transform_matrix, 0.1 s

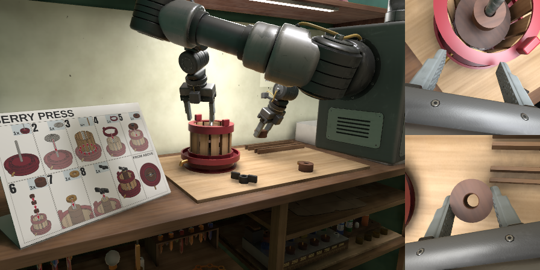R 590 -157 915, 50 4 -87, 9 -100 0, 49. L 579 168 1010, 23 -33 -92, -82 -58 0, 72. Base. Camera -278 831 1169, 77 -60 -20, -61 -79 2
right matrix: 0.863 0.089 0.496 0.590 0.079 -0.996 0.042 -0.157 0.498 0.003 -0.867 0.915; gripper: 0.049
left matrix: 0.530 -0.815 0.234 0.579 -0.747 -0.579 -0.326 0.168 0.402 -0.002 -0.916 1.010; gripper: 0.072
base: 0.000 0.000 0.000

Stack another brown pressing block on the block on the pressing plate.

right matrix: 0.863 0.090 0.498 0.595 0.079 -0.996 0.042 -0.118 0.500 0.003 -0.866 0.952; gripper: 0.040
left matrix: 0.543 -0.818 0.188 0.558 -0.776 -0.575 -0.260 0.215 0.320 -0.005 -0.947 0.987
